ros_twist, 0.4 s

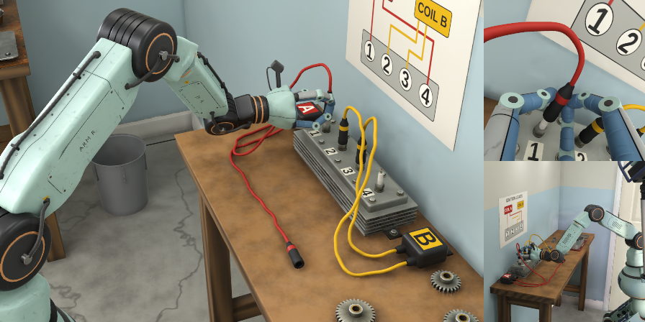R 685 268 141, 99 -15 -8, -15 -99 -1, 9, tips 0 -19 145, 5 8 139, -4 8 138. Base. Camera 31 -821 859, 31 76 -57, 92 -40 -3

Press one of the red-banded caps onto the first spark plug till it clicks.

twist: {linear: {x: -0.001, y: 0.000, z: -0.051}, angular: {x: 0.01, y: 0.00, z: 0.00}}
gripper: {position: 0.034}
thumb: {thumb_x: 0.000, thumb_y: 0.000, thumb_z: 0.000}
index: {index_x: 0.000, index_y: 0.000, index_z: 0.000}
middle: {middle_x: 0.000, middle_y: 0.000, middle_z: 0.000}
cmd_vel: {linear: {x: 0.000, y: 0.000}, angular: {z: 0.000}}
